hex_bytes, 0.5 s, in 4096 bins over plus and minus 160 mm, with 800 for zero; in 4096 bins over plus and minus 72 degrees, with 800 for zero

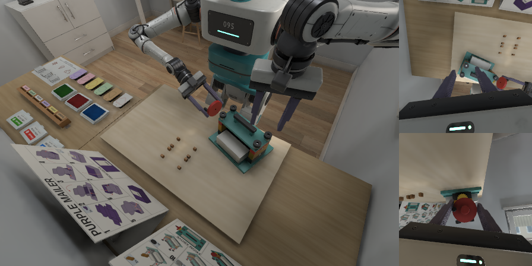R 31 583 554, 65 41 -65, 76 -26 59, 72. L 162 391 314, 0 100 0, -94 0 35, 60. Base. Camera 681, -4 81 59, 100 5 0

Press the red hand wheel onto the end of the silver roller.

7CE80586A80080080084A800800800800800800889800800800
